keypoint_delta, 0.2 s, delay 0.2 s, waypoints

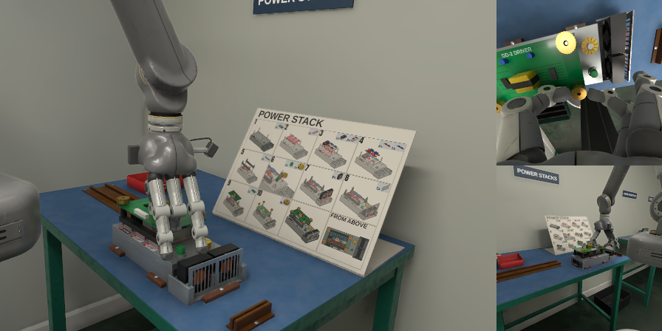R -138 289 690, 0 100 0, 49 0 -87, 27, tips 0 -27 157, 30 102 173, 0 24 160, -30 102 173. Base. Camera 391, 1 24 97, 100 -6 0

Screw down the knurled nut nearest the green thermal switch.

R500500500482499470518499531t500504500i500523483m500497500r500523483 B500500500
